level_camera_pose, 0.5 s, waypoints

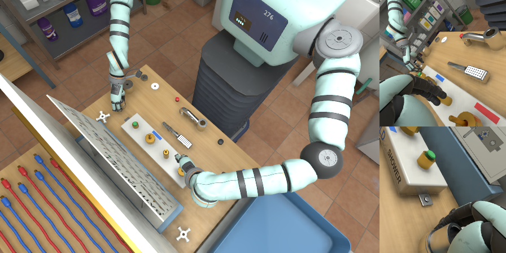R -225 866 447, 0 100 0, -26 0 -96, 32, tips 12 16 104, 20 61 105, 5 59 106. L 54 760 150, 0 100 -1, 55 -1 -83, 67, tips 14 0 105, 20 -79 106, 5 -79 106. Base. Camera 881, 8 92 38, 100 -9 0
R444717362500600500474500404032t500500500i500500500m500500500 L513690287500600499555499417067t500500500i500500500m500500500 B500500500

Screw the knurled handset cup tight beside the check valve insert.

R444716362500600500473500404014t501515497i499492498m500494498 L532691279500600500594500466067t499500500m500499500
